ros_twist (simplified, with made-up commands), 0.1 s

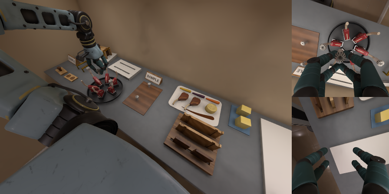R 385 -294 218, 0 1 -100, 99 -14 0, 59, tips 19 -38 131, 19 38 131, -19 37 131, -19 -37 131. L 287 543 194, 1 -1 -100, -38 92 -1, 10, tips 19 13 131, 19 -13 131, -19 -8 131, -19 4 131. Base. Head 41 52. Camera 109 50 528, 47 41 -78, 66 -75 0

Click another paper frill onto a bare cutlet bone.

right_twist: {linear: {x: 0.000, y: 0.000, z: 0.000}, angular: {x: 0.00, y: 0.00, z: 0.00}}
right_gripper: {position: 0.060}
right_thumb: {thumb_x: 0.000, thumb_y: 0.000, thumb_z: 0.000}
right_index: {index_x: 0.000, index_y: 0.000, index_z: 0.000}
right_middle: {middle_x: 0.000, middle_y: 0.000, middle_z: 0.000}
right_ring: {ring_x: 0.000, ring_y: 0.000, ring_z: 0.000}
left_twist: {linear: {x: -0.182, y: 0.190, z: 0.001}, angular: {x: -0.04, y: 0.00, z: 0.32}}
left_gripper: {position: 0.000}
left_thumb: {thumb_x: 0.000, thumb_y: 0.000, thumb_z: 0.000}
left_index: {index_x: 0.000, index_y: 0.000, index_z: 0.000}
left_middle: {middle_x: 0.000, middle_y: 0.000, middle_z: 0.000}
left_ring: {ring_x: 0.000, ring_y: 0.000, ring_z: 0.000}
cmd_vel: {linear: {x: 0.000, y: 0.000}, angular: {z: 0.00}}
head: {pan: 0.00, tilt: 0.00}
